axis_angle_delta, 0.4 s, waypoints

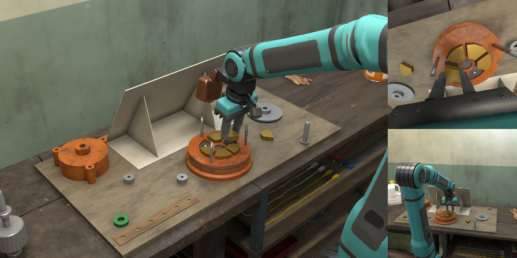R 497 -37 90, 18 0 -98, 1 100 0, 32. Camera -311 791 841, 64 -55 -54, -65 -76 0

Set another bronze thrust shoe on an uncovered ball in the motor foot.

position: -0.1 0.0 -1.6; gripper: 0.0
